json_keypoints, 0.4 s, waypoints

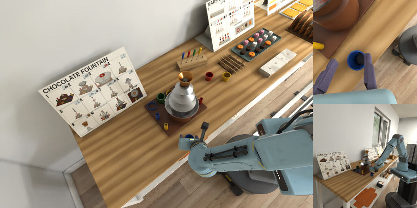R 520 -27 848, -8 -66 -75, -99 12 0, 58. Camera 659 190 1555, 4 -50 -87, -100 4 -7
{"arm": {"points": [529.0, 52.4, 937.5, 558.0, -31.2, 847.7, 481.0, -21.9, 847.6]}}

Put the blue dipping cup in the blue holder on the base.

{"arm": {"points": [526.0, 53.7, 933.2, 554.6, -30.8, 844.1, 477.6, -21.0, 843.9]}}
